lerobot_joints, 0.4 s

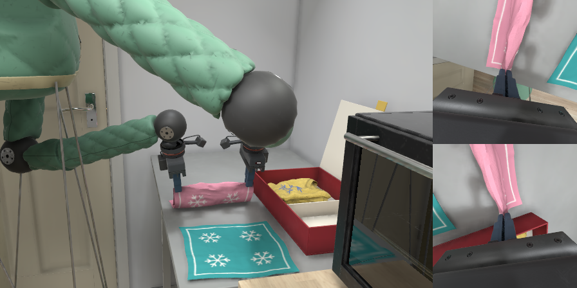R joints 52 35 -87 102 59 -63 -106, 647 -28 78, 3 26 -96, 9 96 26, 2. L joints -13 -3 -35 118 -28 -108 20, 426 -11 78, 14 24 -96, -8 -96 -26, 2. Torso joints 938. Base. Camera 199 -1071 506, 30 92 -26, 95 -31 1
{"right_j1.pos": 52.3, "right_j2.pos": 35.2, "right_j3.pos": -87.3, "right_j4.pos": 102.0, "right_j5.pos": 59.3, "right_j6.pos": -63.5, "right_j7.pos": -106.3, "right_grip.pos": 2, "left_j1.pos": -13.2, "left_j2.pos": -2.9, "left_j3.pos": -35.2, "left_j4.pos": 118.2, "left_j5.pos": -27.7, "left_j6.pos": -107.7, "left_j7.pos": 19.7, "left_grip.pos": 2, "t1.pos": 938.0, "forward.pos": 0.0, "left.pos": 0.0, "turn_left.pos": 0.0}

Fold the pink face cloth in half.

{"right_j1.pos": 50.2, "right_j2.pos": 37.6, "right_j3.pos": -86.7, "right_j4.pos": 100.9, "right_j5.pos": 60.8, "right_j6.pos": -58.3, "right_j7.pos": -110.2, "right_grip.pos": 3, "left_j1.pos": -11.0, "left_j2.pos": -3.1, "left_j3.pos": -38.3, "left_j4.pos": 113.0, "left_j5.pos": -29.1, "left_j6.pos": -109.7, "left_j7.pos": 23.3, "left_grip.pos": 3, "t1.pos": 937.9, "forward.pos": 0.0, "left.pos": 0.0, "turn_left.pos": 0.0}
